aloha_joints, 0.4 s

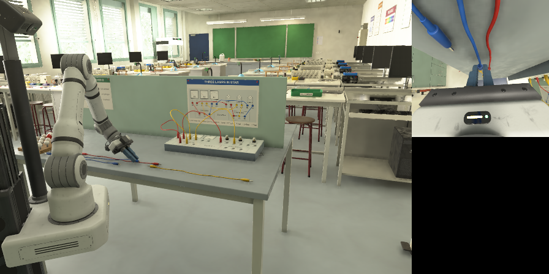R joints -76 29 118 -47 67 -30, 297 340 30, 57 -47 -67, 65 76 2, 11. Torso joints 432. Base. Camera 260 -1012 525, 27 92 -29, 96 -29 -3
[-1.328, 0.510, 2.068, -0.812, 1.164, -0.522, 0.10, 0.432, 0.000, 0.000, 0.000]

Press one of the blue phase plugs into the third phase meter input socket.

[-1.143, 0.327, 1.996, -0.653, 1.071, -0.633, 0.00, 0.432, 0.000, 0.000, 0.000]
